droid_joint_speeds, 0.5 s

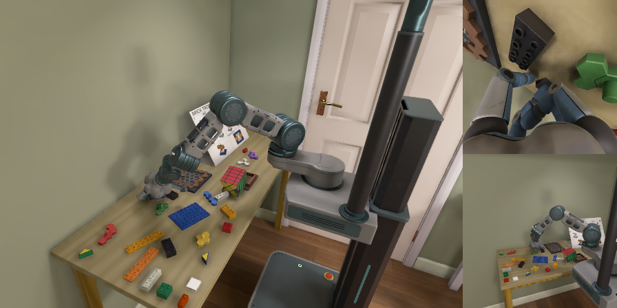R joints -3 -47 56 90 37 13 -38, 690 251 20, 61 -19 -77, 30 95 0, 34, tips 0 -26 158, -23 0 97, 0 26 157, 14 0 131. Torso joints 577. Base. Camera 29 945 701, 35 -81 -47, -91 -42 4

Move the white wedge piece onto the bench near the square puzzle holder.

[0.00, 0.00, 0.00, 0.00, 0.00, 0.00, 0.00, 0.90, 0.000, 0.023, 0.000, 0.000, 0.000, 0.000, 0.000, -0.018, 0.002, 0.000, 0.000, 0.000, 0.000, 0.000, 0.000, 0.000]
